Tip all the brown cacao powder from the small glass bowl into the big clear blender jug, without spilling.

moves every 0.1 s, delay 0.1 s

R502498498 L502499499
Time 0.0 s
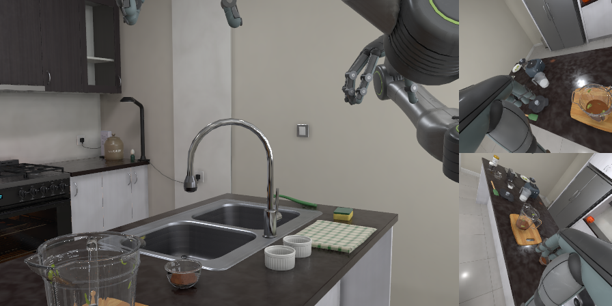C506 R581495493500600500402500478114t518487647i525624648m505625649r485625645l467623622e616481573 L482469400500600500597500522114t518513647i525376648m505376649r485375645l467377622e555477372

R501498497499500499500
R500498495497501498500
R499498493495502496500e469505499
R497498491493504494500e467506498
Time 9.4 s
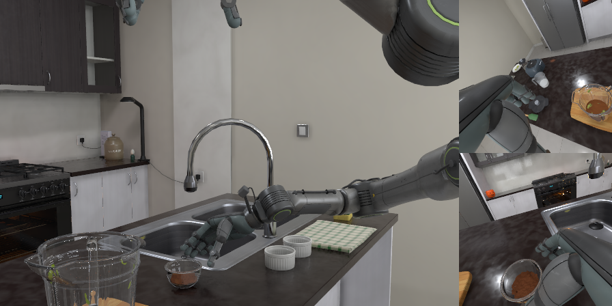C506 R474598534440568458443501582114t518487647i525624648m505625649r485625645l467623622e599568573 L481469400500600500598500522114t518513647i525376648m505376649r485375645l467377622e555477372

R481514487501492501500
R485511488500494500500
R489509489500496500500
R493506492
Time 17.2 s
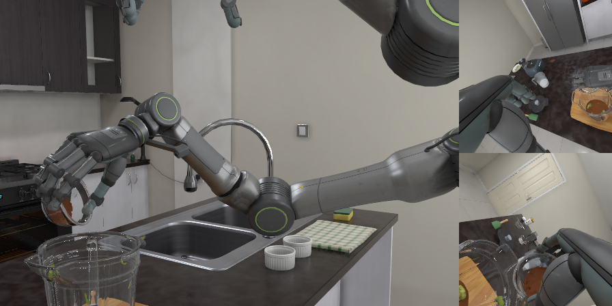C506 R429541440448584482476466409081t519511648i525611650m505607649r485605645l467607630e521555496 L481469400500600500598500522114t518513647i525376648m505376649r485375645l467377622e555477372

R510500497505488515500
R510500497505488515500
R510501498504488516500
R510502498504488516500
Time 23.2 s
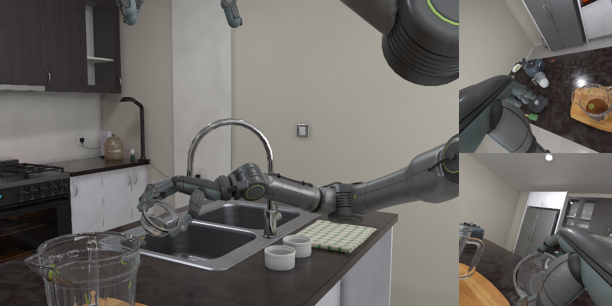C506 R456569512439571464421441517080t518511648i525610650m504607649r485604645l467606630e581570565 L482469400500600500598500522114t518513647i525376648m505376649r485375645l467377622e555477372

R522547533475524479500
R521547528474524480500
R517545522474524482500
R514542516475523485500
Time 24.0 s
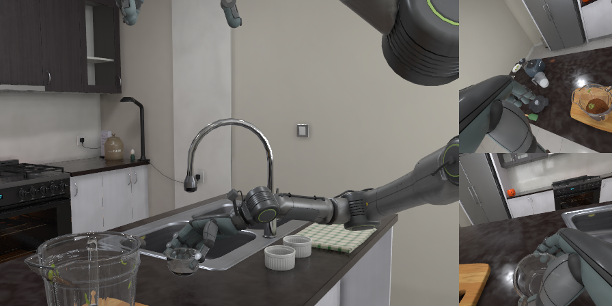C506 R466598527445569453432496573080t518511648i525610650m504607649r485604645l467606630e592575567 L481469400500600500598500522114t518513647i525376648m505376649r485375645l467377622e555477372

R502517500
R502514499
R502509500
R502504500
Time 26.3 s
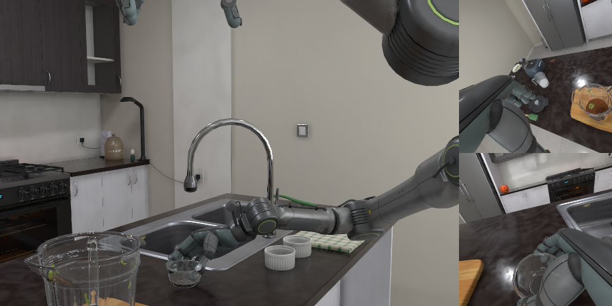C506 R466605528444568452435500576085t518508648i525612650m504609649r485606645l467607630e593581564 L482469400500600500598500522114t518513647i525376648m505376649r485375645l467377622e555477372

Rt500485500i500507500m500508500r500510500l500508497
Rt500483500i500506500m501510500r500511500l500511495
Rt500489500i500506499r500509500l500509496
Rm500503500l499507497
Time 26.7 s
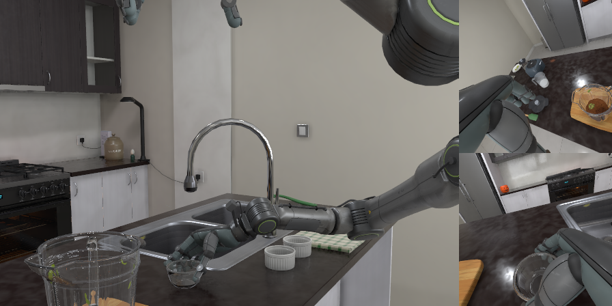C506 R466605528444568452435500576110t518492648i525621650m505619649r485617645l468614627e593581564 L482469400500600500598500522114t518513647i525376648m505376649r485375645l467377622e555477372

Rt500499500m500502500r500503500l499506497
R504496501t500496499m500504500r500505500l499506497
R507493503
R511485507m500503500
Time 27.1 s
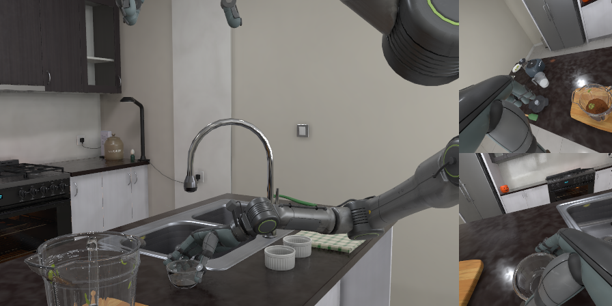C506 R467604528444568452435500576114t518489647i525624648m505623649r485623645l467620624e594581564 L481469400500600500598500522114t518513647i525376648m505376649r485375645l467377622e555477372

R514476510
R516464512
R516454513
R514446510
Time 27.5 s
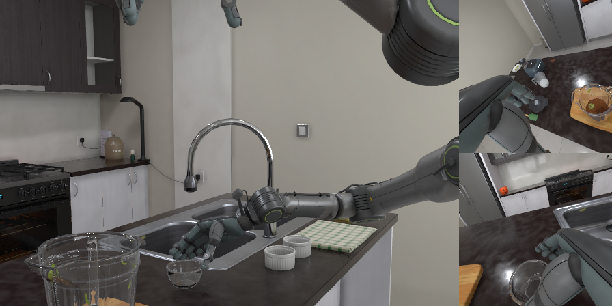C506 R471596531444568452435500576114t518487647i525624648m505624649r485625645l466623622e596571571 L482469400500600500598500522114t518513647i525376648m505376649r485375645l467377622e555477372

R511442508
R508444504
R504449501
R502458499
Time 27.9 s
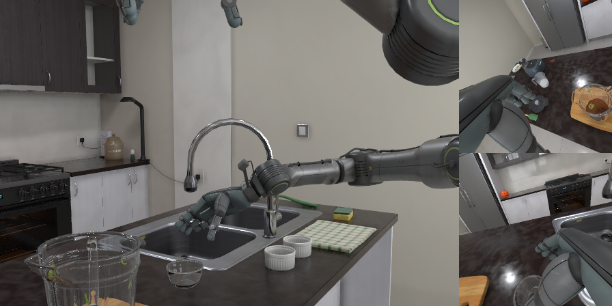C506 R474578534444568452435500576114t518487647i525624648m505625649r485625645l466623622e598546579 L482469400500600500597500522114t518513647i525376648m505376649r485375645l467377622e555477372

R501468499
R501479499
hold
hold
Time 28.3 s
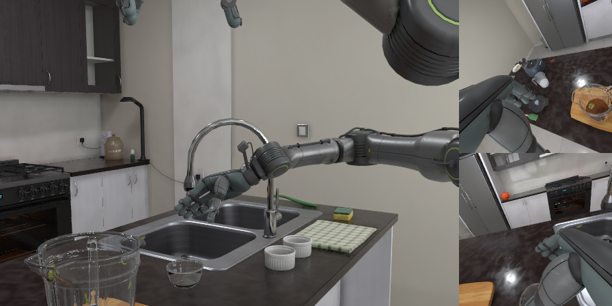C506 R474568534444568452435500576114t518487647i525624648m505625649r485625645l466623622e597530580 L482469400500600500598500522114t518513647i525376648m505376649r485375645l467377622e555477372

hold
hold
hold
hold
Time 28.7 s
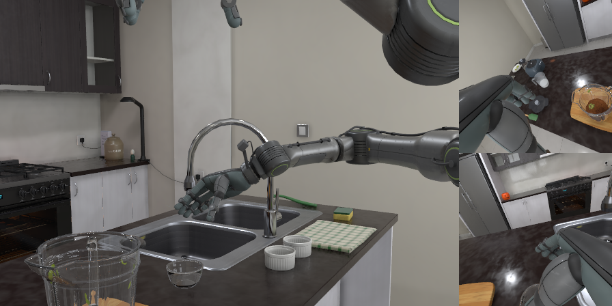C506 R474568534444568452435500576114t518487647i525624648m505625649r485625645l466623622e597529580 L482469400500600500598500522114t518513647i525376648m505376649r485375645l467377622e555477372

hold
hold
hold
hold
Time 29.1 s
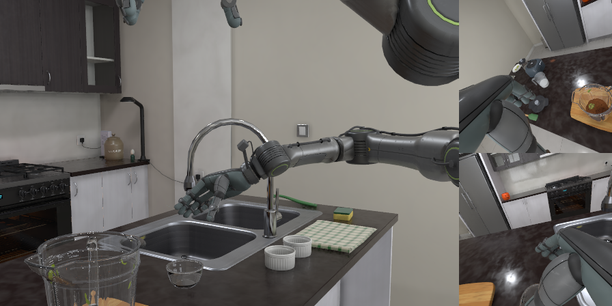C506 R474568534444568452435500576114t518487647i525624648m505625649r485625645l466623622e597529580 L482469400500600500598500522114t518513647i525376648m505376649r485375645l467377622e555477372

done
